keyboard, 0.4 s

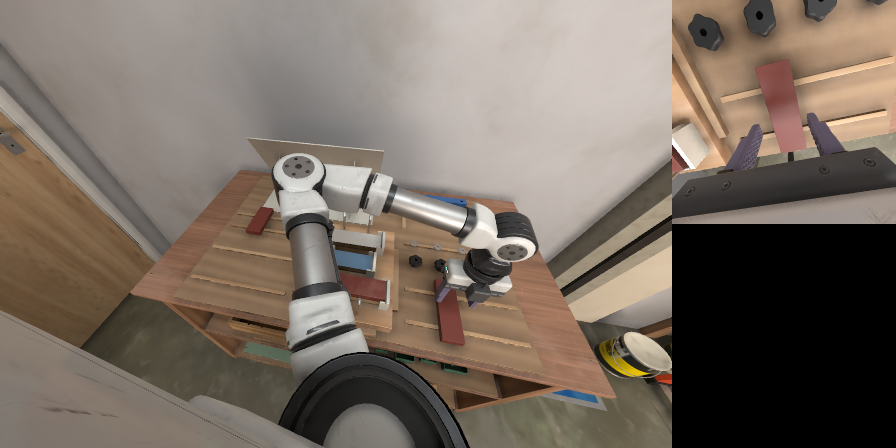R 283 504 239, 0 100 -1, 98 0 -20, 63. Base. Camera 590, 0 72 69, 100 0 0

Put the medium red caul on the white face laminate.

> f38
